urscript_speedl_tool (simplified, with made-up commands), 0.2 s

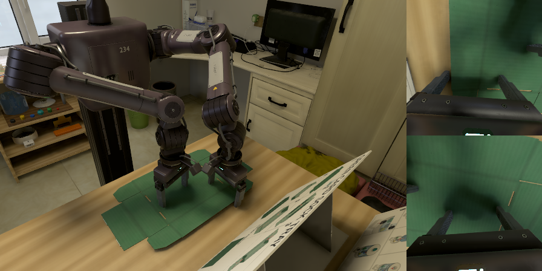R -72 581 551, 0 100 0, -57 0 -82, 94. L 81 581 560, -3 100 3, -65 -4 76, 106. Base. Camera 1395, 2 56 83, 100 -3 0

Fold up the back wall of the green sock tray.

right: speedl(in_tool([0.002, 0.003, 0.000, 0.00, 0.00, 0.00]), a=5)
right: rq_move(35)
left: speedl(in_tool([0.003, 0.038, 0.002, 0.00, 0.00, 0.00]), a=5)
left: rq_move(9)
set_base([0.000, 0.000, 0.00])
